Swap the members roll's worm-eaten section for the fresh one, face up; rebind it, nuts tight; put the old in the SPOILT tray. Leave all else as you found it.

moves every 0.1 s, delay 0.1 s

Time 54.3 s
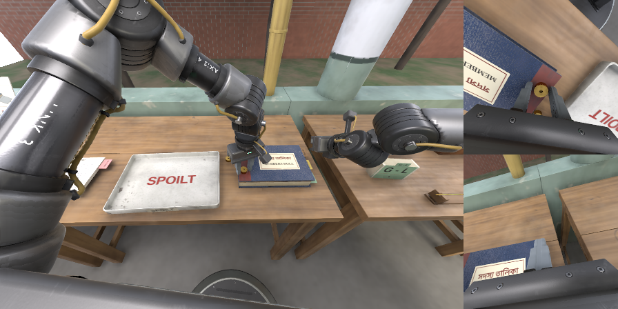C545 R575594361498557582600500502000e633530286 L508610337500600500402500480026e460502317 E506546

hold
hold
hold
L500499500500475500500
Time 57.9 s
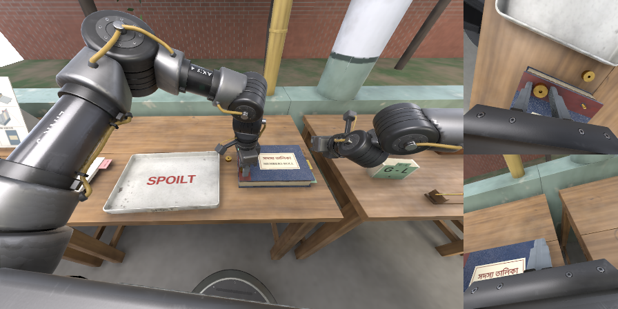C545 R575594361498557582600500502000e633530286 L508610337500600500502500600034e452516326 E506546

L500499500500563500500
L500500499500563500500
L500500499500563500500
L500500500500564500500e507485491
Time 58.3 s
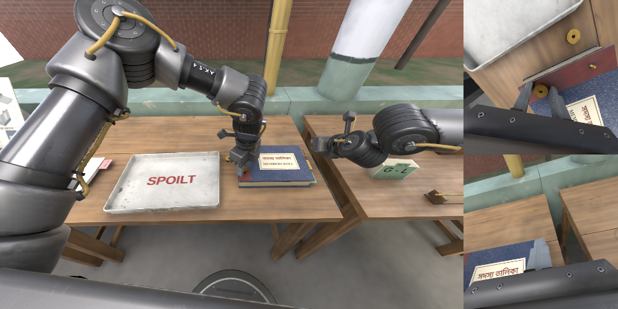C545 R575594361498557582600500502000e633530286 L508610337500600500579501562034e454511324 E506546

L500500500500563500500
L499499500500562500500
L500499500500563499500
L500499501500563499500e502494496
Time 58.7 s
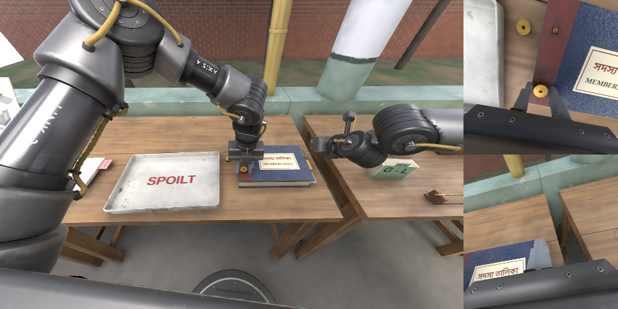C545 R575594361498557582600500502000e633530286 L508610337500600500598500478034e457505320 E506546

L499500500500564500500e499500500
L499500500500563500500
L500500500500563500500e499501500
L500500500500563500500e499501501
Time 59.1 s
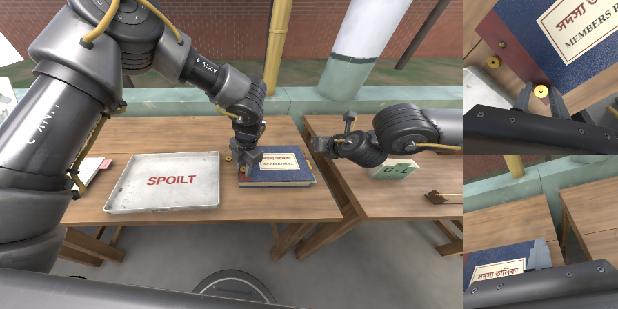C545 R575594361498557582600500502000e633530286 L508610337500600500544500410034e458505320 E506546

L500500499500563500500e499501501
L500500500500563500500e499500500
L500500500500563500500
L500499500500563500500e499500500
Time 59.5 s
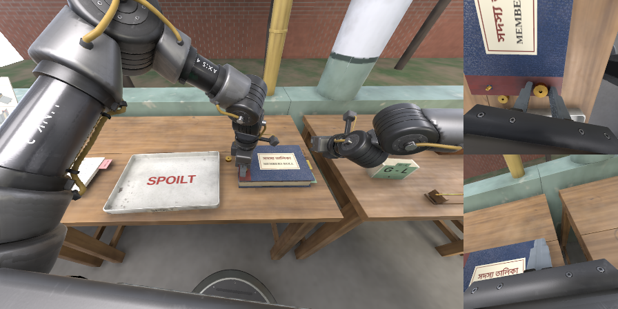C545 R575594361498557582600500502000e633530286 L508610337500600500459500409034e458505319 E506546

L500499500500563500500e499500501
L500501500499563500500e499502502
L500500500500559500466
L500500499500539500500
